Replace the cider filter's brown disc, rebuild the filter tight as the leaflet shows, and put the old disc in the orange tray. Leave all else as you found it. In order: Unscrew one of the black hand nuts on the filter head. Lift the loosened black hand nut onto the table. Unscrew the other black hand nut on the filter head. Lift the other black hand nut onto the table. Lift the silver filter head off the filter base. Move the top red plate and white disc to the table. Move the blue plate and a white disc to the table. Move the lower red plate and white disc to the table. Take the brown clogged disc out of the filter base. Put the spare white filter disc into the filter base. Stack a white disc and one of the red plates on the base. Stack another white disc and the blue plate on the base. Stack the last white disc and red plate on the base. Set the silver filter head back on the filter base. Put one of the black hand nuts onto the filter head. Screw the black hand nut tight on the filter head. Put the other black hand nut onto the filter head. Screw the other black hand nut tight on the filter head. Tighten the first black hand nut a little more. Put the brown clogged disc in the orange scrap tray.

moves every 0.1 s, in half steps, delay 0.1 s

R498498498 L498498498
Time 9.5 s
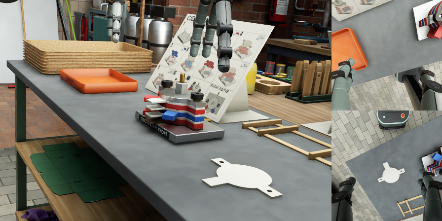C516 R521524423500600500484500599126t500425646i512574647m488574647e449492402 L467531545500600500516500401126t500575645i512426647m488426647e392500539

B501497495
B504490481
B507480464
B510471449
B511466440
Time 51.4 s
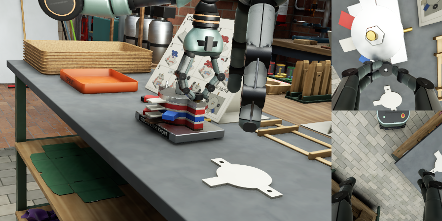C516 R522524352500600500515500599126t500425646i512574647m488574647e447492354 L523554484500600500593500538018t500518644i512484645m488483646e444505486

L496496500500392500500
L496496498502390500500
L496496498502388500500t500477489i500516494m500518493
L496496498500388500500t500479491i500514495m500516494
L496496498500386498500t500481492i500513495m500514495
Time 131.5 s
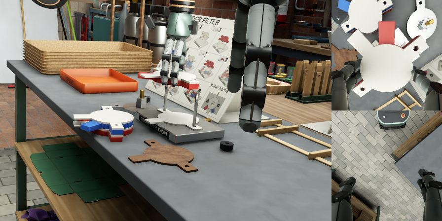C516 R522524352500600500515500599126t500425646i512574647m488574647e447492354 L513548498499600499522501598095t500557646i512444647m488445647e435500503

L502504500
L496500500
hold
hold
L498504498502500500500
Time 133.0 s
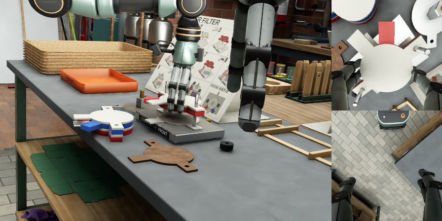C516 R522524352500600500515500599126t500425646i512574647m488574647e447492354 L515566499499600501522499598095t500557646i512444647m488445647e435505495

L496518500
L496506498
hold
hold
L498498500
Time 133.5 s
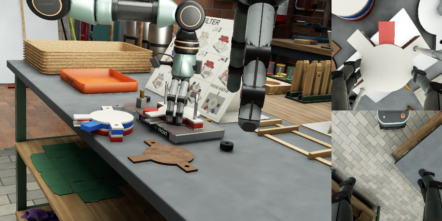C516 R522524352500600500515500599126t500425646i512574647m488574647e447492354 L514571499499600501522499598095t500557646i512444647m488445647e435506494

Lt500460495i500530499m500526499
Lt500469499i500524501m500521501
Lt500487503i500507503m500507503
Lt500507503i500497503m500496503
Lt500517500i500484500m500483500
Lt500517498m500484498
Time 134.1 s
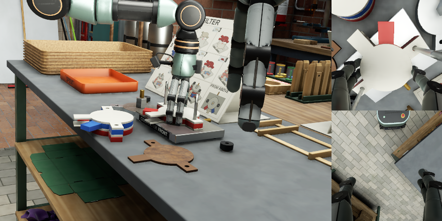C516 R522524352500600500515500599126t500425646i512574647m488574647e447492354 L514571499499600501522499598109t500564648i512437649m488438649e435506494

Li500489498
L498498498
Li500498499
L496494498
L496476498500498500500
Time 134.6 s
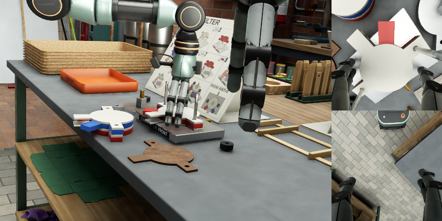C516 R522524352500600500515500599126t500425646i512574647m488574647e447492354 L514571499499600502522499598126t500575646i512426647m488427647e435506494

L494454498500496500500t500496500i500504500m500504500
L486426495498488498500t500495500i500505500m500505500
L472408494498476498500i500505500
L449416487498456498500t500496500i500504500m500504500
L427442479498438500500t500497501i500502501m500503501
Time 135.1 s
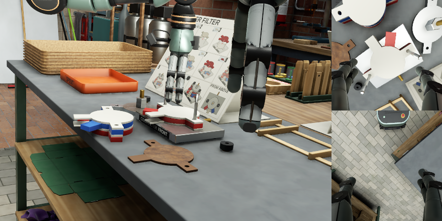C516 R522524352500600500515500599126t500425646i512574647m488574647e447492354 L508552497500600501502499600120t500569646i512433647m488432647e429501505

L411494474498426500500t500484504i500512503m500513503
L405536474498418500500t500498500i500502500m500502500
L404554472498414502500t500487502i500511502m500510502
L410552472500418502500t500507497i500495498m500494498
L421544477500430500500
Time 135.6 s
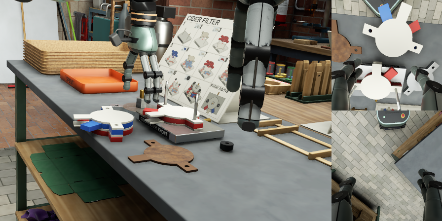C516 R522524352500600500515500599126t500425646i512574647m488574647e447492354 L484560490500600501434499575101t500559648i512441649m488441649e409498515

L439532482498446500500
L461520489498466500500m500497499
L476510493500482500500
L488504495500492500500
hold
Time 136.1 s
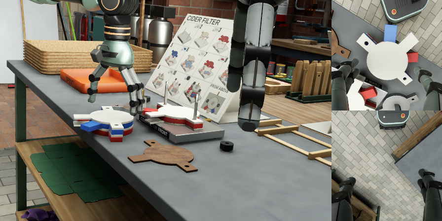C516 R522524352500600500515500599126t500425646i512574647m488574647e447492354 L474565487500600500415500552115t500567645i512434647m488434647e401497516

hold
hold
L498516498
L496534498500498500500t500494500i500504500m500503500
L496538498t500486500i500512500m500511500
L498528498m500511500
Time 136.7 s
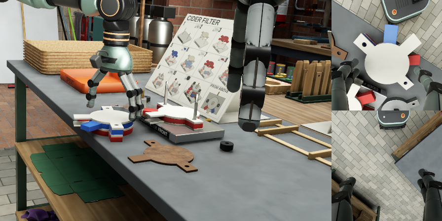C516 R522524352500600500515500599126t500425646i512574647m488574647e447492354 L474571487500600500414500551110t500564645i512437647m488436647e399501511

L498518500i500511500m500511500
L498512500t500499502i500504501m500503501
Lt500481503i500516502m500515502
Lt500464499i500527500m500527501
Lt500459496i500531499m500531499
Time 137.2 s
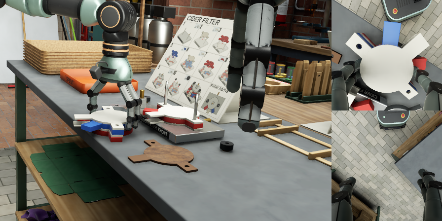C516 R522524352500600500515500599126t500425646i512574647m488574647e447492354 L475574487500600500414500551097t500558647i512445647m488444647e399503509

Lt500457494i500534497m500534497
Lt500457493
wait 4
L496490500
L498476500
L506448502
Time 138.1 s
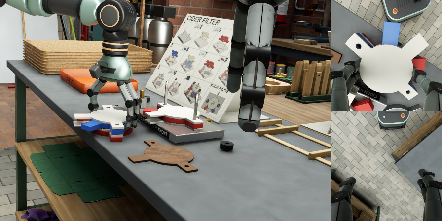C516 R522524352500600500515500599126t500425646i512574647m488574647e447492354 L474572487500600500414500551095t500557646i512445647m488444647e399502511

L516428505500496500500
L545428511500490500500
L575434519500486500500
L589442524500484502500
L591446526500484502500
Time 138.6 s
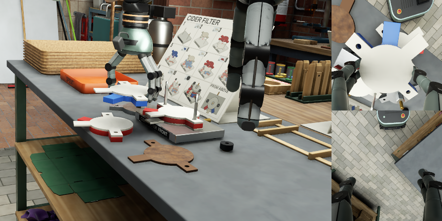C516 R522524352500600500515500599126t500425646i512574647m488574647e447492354 L490555491500600500410500543095t500557646i512445647m488444647e414497515

L591456526500484500500
L591468524502482498500
L579482521502484498500
L557494516502490498500
L534502508502494498500
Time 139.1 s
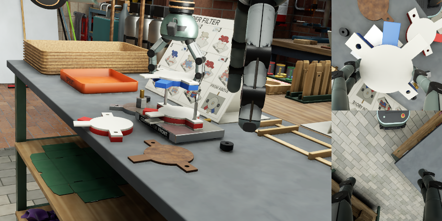C516 R522524352500600500515500599126t500425646i512574647m488574647e447492354 L512549498499600500404499530095t500557646i512445647m488444647e434500504

L514506503
L502504500
hold
hold
hold
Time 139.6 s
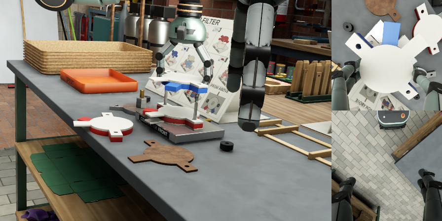C516 R522524352500600500515500599126t500425646i512574647m488574647e447492354 L514550499500600500404500528095t500557646i512445647m488444647e435501502

L496504498498498500500
L494512498498498502500
L494516500498500502500
L498516498
L498522498
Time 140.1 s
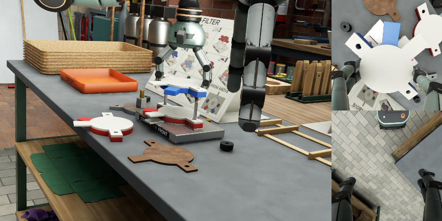C516 R522524352500600500515500599126t500425646i512574647m488574647e447492354 L514554499499600499404499528095t500557646i512445647m488444647e435502501

L498530498
L496544498
L496552500t500468498i500526499m500526499
L496540498t500489501i500509501m500509501
L498522498t500501500i500499500m500499500
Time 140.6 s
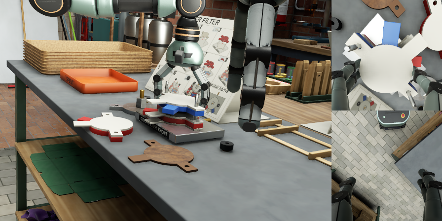C516 R522524352500600500515500599126t500425646i512574647m488574647e447492354 L514566499499600499404499528096t500557646i512445647m488444647e435504497

L498508498t500502500i500498500m500498500
Lt500503500i500497500m500497500
Lt500503500i500496500m500496500
Lt500510499i500490500m500490500
Lt500507500i500493500m500493500
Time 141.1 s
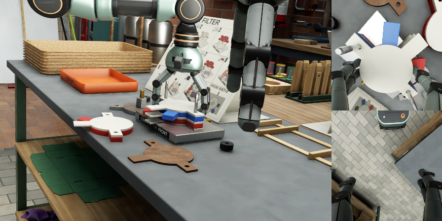C516 R522524352500600500515500599126t500425646i512574647m488574647e447492354 L514567498499600499404499528109t500564646i512438647m488437647e435505497

Lt500504500m500497500
L496494500
L494474498500498500500
L488456497500490500500
L461458489502462500500
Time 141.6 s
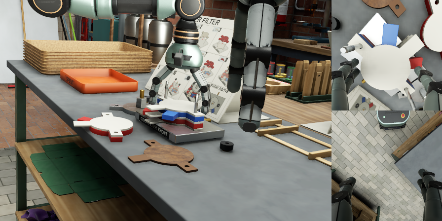C516 R522524352500600500515500599126t500425646i512574647m488574647e447492354 L513562498499600499403499525117t500568645i512434647m488434647e434504499

L429470480502432500500
L415482477502420500500
L415490477500418500500
L413498475500414500500
L411510474500412500500
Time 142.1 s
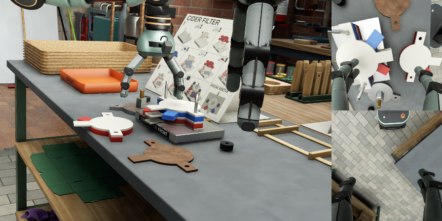C516 R522524352500600500515500599126t500425646i512574647m488574647e447492354 L492558492500600500411500454117t500568645i512434647m488434647e415500511

L413518475500414500500
L425532477500426500500
L443542484500444500500
L465538490498466500500
L482524493498482500500
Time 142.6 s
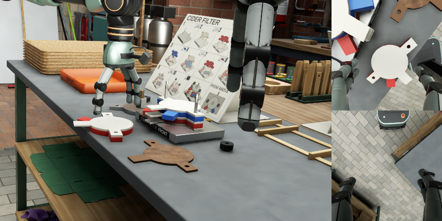C516 R522524352500600500515500599126t500425646i512574647m488574647e447492354 L475567487500600500451500413117t500568645i512434647m488434647e401498514

L492510498
hold
hold
hold
L496518498
L496536498502502500500t500495500i500503500m500503500
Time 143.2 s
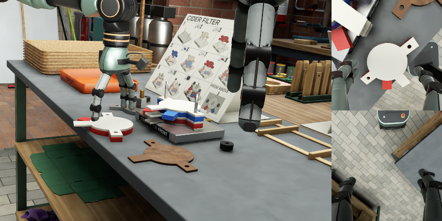C516 R522524352500600500515500599126t500425646i512574647m488574647e447492354 L475569487500600500454500411117t500568645i512434647m488434647e399500512

L498536498t500488500i500511500m500511500
L498528498t500488500m500511500
L498518498t500492500i500511500m500511500
L498510500t500496501i500503500m500503500
L498506500t500482502i500515501m500514501
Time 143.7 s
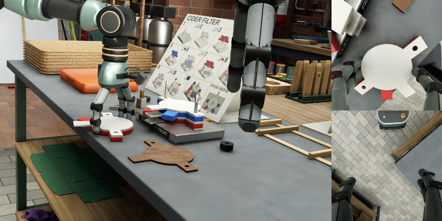C516 R522524352500600500515500599126t500425646i512574647m488574647e447492354 L474577487500600500453500412098t500559645i512443647m488444647e398505507

Lt500465499i500526500m500526500
Lt500459497i500531499m500531499
Lt500459496i500535497m500534497
Lt500456493m500535497
Li500535497
Lm500534497
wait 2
L498488498
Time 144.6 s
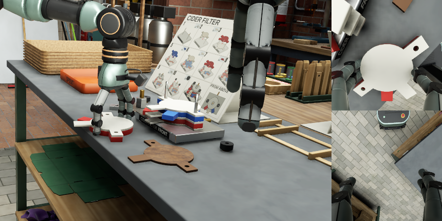C516 R522524352500600500515500599126t500425646i512574647m488574647e447492354 L474578487500600500453500412095t500557646i512445647m488445647e398505507

L498472498
L500440500500498500500
L506414502
L528406508500494500500
L553412513500488500500
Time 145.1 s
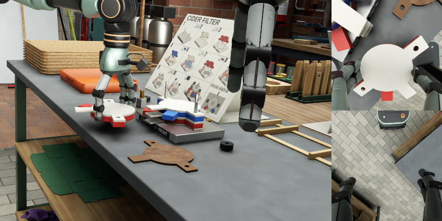C516 R522524352500600500515500599126t500425646i512574647m488574647e447492354 L476564488500600500454500411095t500557646i512445647m488445647e404495517

L581432521500484500500
L599446526500482500500
L605458527500480500500
L604466529500480500500
L587482524500482500500
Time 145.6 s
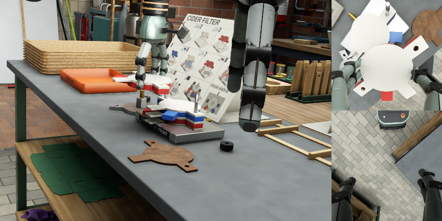C516 R522524352500600500515500599126t500425646i512574647m488574647e447492354 L501549495500600500470500405095t500557646i512445647m488445647e426499509

L569496518502486498500
L541504511502492498500
L518508505
hold
hold
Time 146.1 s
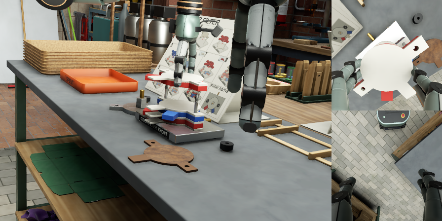C516 R522524352500600500515500599126t500425646i512574647m488574647e447492354 L514549499500600499478499402095t500557646i512445647m488445647e435500503

hold
hold
L498504500
L498510500500500502500
L498512500
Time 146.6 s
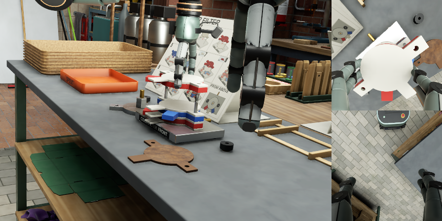C516 R522524352500600500515500599126t500425646i512574647m488574647e447492354 L514550499500600500478500402095t500557646i512445647m488445647e435501502

L498508498
L496508498500502500500
L496506498
L496502498
hold
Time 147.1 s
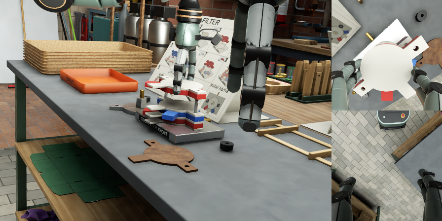C516 R522524352500600500515500599126t500425646i512574647m488574647e447492354 L514553499499600499477499403095t500557646i512445647m488445647e435502501

hold
L498506498
L498518498
L496528498
L496534500t500468498i500527499m500526499
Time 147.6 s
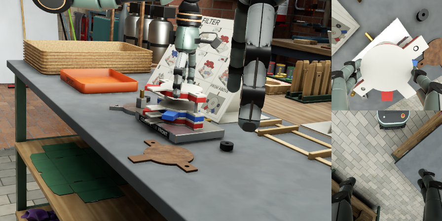C516 R522524352500600500515500599126t500425646i512574647m488574647e447492354 L514557499499600499477499403095t500557646i512445647m488445647e435503499

L496528500t500489501i500509501m500509501
L498514498t500501500i500499500m500499500
L498504498t500502500i500498500m500498500
Lt500502500i500497500m500497500
Lt500503500i500496500m500496500
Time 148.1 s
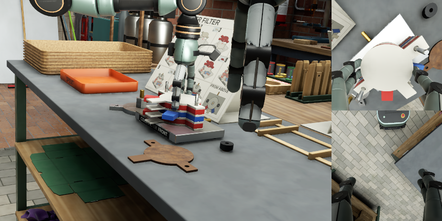C516 R522524352500600500515500599126t500425646i512574647m488574647e447492354 L514562499499600500477499403100t500560645i512443647m488443647e435504498

Lt500510499i500489500m500489500
Lt500507500i500492500m500492500
Lt500504500i500496500
hold
Lt500499500
hold
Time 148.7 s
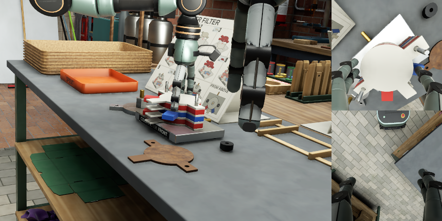C516 R522524352500600500515500599126t500425646i512574647m488574647e447492354 L514562499499600500477499403117t500567645i512433647m488434647e435504498

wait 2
L496474498
L492454503t500496500i500504500m500504500
L472456532500508500500t500488500i500512500m500511500
L450470563500516498500i500512500m500511500
L435486584500520498500t500491500i500511500m500511500
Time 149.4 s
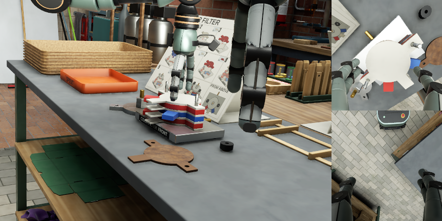C516 R522524352500600500515500599126t500425646i512574647m488574647e447492354 L511555503499600500473500404102t500560645i512441647m488441647e429498509

L428500590500522498500t500495500i500512500m500511500
L430516590500522500500t500495500i500512500m500511500
L437528582500520500500t500495500i500512500m500511500
L448536565500516500500t500493500i500512500m500511500
L463540546500512500500t500492500i500512500m500512500
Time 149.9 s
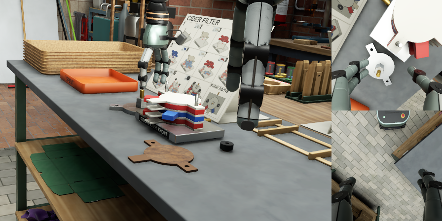C516 R522524352500600500515500599126t500425646i512574647m488574647e447492354 L493559527500600501455500411076t500551645i512458647m488457647e415480528

L479534523500506500500t500491500i500511500m500512500
L490522507t500491500i500505500m500505500
L496508500t500489500i500504500m500505500
L496500500t500489500
Lt500492499i500509498m500509498
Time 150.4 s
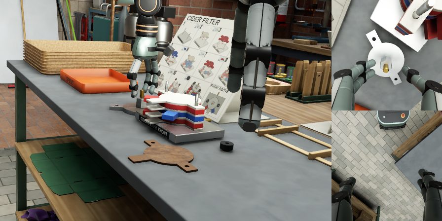C516 R522524352500600500515500599126t500425646i512574647m488574647e447492354 L489566532500600500452500413050t500536645i512470647m488469647e414482527

Lt500498500i500501500m500502500
L498500498t500493499i500504499m500505499
L498514498500502500500t500499501i500497501m500497501
L496528498
L496530498
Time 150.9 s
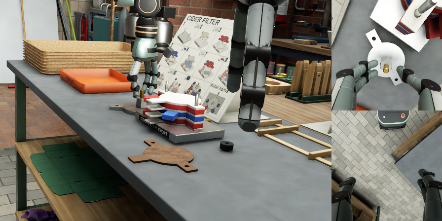C516 R522524352500600500515500599126t500425646i512574647m488574647e447492354 L489569532500600500451500413039t500529645i512473646m488473646e414485524

L498524500t500496500i500504500m500505500
L498516500t500487500i500512500m500513500
L498506498t500487500i500512500
Lt500496499i500503499m500503499
L496500498t500486494i500511496m500511496
